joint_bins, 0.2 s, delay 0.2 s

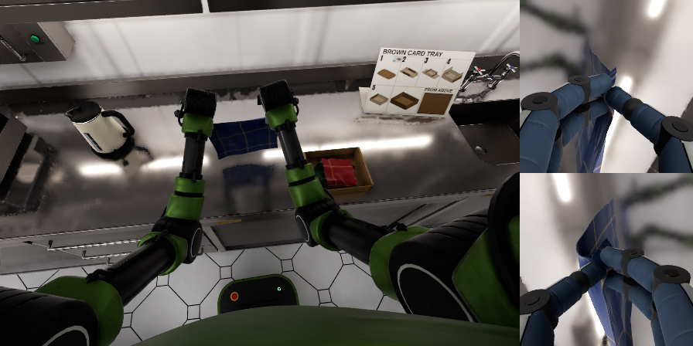R joints -12 22 97 -14 -71 -163, 671 -130 270, 16 -2 -99, -98 11 -16, 0, tips 0 -9 145, 12 4 146, -12 4 146. L joints -17 24 94 -20 -72 -157, 673 96 271, 17 3 -99, 97 14 17, 0, tips 0 8 145, 12 -4 146, -12 -4 147. Torso joints 840. Base. Camera 100 -7 928, 48 -7 -88, -15 -99 0

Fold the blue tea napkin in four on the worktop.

128 128 128 128 128 128 0 128 128 128 128 128 128 128 128 128 128 128 128 128 128 128 0 128 128 128 128 128 128 128 128 128 128 128 128 128
